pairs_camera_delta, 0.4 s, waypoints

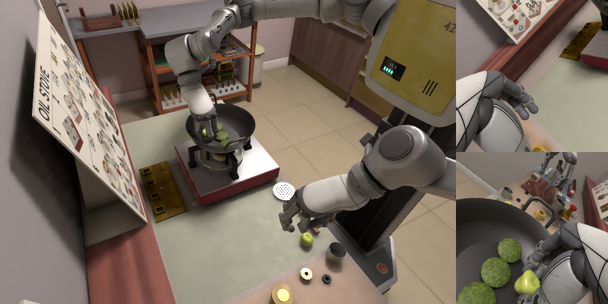R -62 -56 805, -1 72 69, 44 63 -65, 28, tips 15 26 134, 25 68 135, 7 71 136, -11 45 66. L 166 146 567, -2 72 70, 100 -5 7, 54, tips 13 -16 134, 25 -86 136, 7 -86 136, -11 -44 71. Base. Camera 699, 1 -72 -69

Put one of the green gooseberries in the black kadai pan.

R: position x=+0 y=+10 z=+9 rotation rx=+0.0 ry=-0.1 rz=+0.2 grip=-15 thumb thumb_x=-1 thumb_y=+5 thumb_z=-1 index index_x=+0 index_y=-3 index_z=-1 middle middle_x=+0 middle_y=-3 middle_z=-1 ring ring_x=+0 ring_y=+0 ring_z=+0 | L: position x=+0 y=+0 z=+0 rotation rx=+0.1 ry=+0.0 rz=+0.0 grip=-1 thumb thumb_x=+0 thumb_y=+0 thumb_z=+0 index index_x=+0 index_y=+0 index_z=+0 middle middle_x=+0 middle_y=+0 middle_z=+0 ring ring_x=+0 ring_y=+0 ring_z=+0 | base forward=+0 left=+0 turn_left=+0.0
